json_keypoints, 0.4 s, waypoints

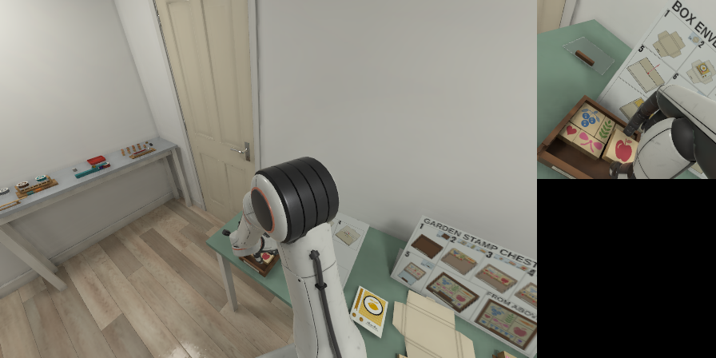R 534 -11 61, 1 -1 -100, 60 -80 1, 28, tips 21 33 177, 21 103 178, 9 63 89, -14 60 80, -31 59 72. Base. Camera 26 131 845, 78 -24 -57, -29 -96 0
{"arm": {"points": [533.5, -9.6, 181.0, 519.9, 8.4, 60.7, 548.7, -30.4, 61.3], "thumb": [21.1, 33.4, 176.7], "index": [21.4, 102.6, 178.1], "middle": [9.3, 63.3, 89.3], "ring": [-14.5, 60.2, 79.9], "little": [-31.0, 59.1, 72.4]}, "base": [0.0, 0.0, 0.000]}

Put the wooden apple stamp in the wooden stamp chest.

{"arm": {"points": [532.9, -10.0, 170.8, 523.9, 2.0, 50.5, 543.7, -24.6, 51.0], "thumb": [22.5, 43.6, 174.8], "index": [22.5, 92.0, 176.2], "middle": [9.3, 63.3, 89.2], "ring": [-14.3, 59.8, 79.8], "little": [-30.2, 58.8, 72.9]}, "base": [0.1, 0.0, 0.000]}
